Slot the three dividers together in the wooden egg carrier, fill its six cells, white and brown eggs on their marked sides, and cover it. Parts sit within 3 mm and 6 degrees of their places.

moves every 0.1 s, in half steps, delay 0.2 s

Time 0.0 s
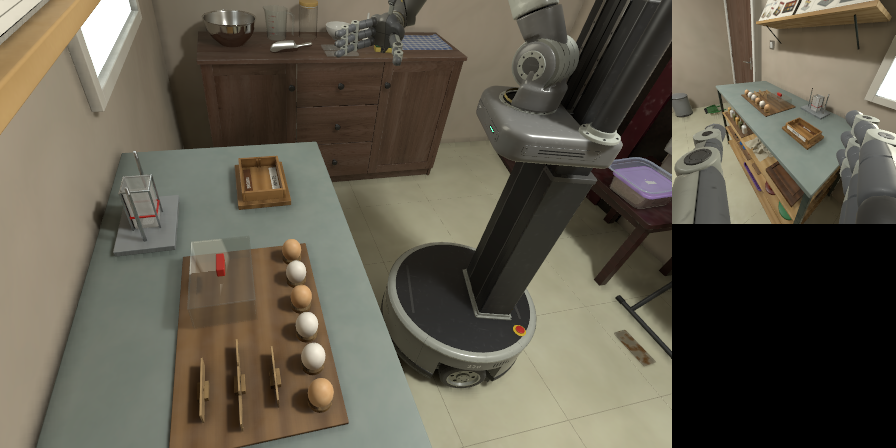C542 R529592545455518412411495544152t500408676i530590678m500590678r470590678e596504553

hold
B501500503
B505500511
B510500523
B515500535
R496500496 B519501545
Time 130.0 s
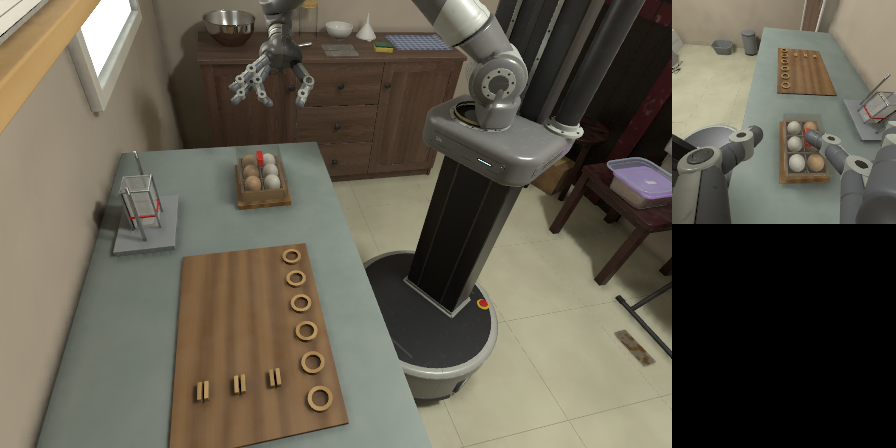C542 R474610493513557419402496481056t500459676i530625657m500538678r470624657e522514491

hold
hold
hold
hold
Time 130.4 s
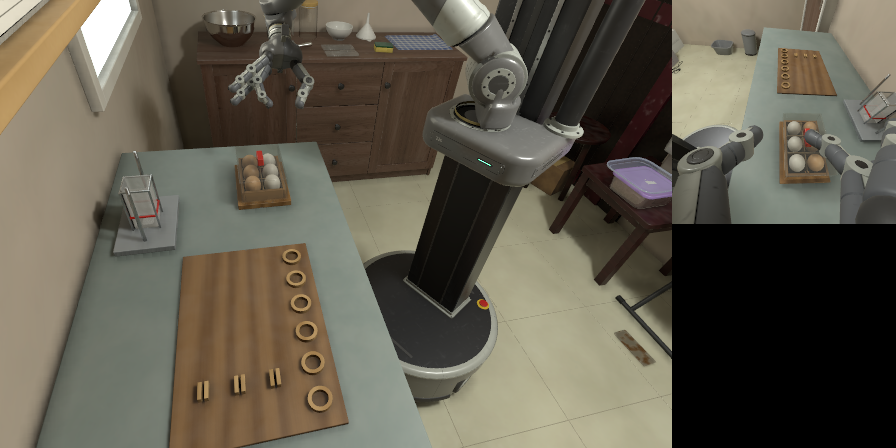C542 R474610493513557419402496481056t500459676i530625657m500538678r470624657e522514491

done
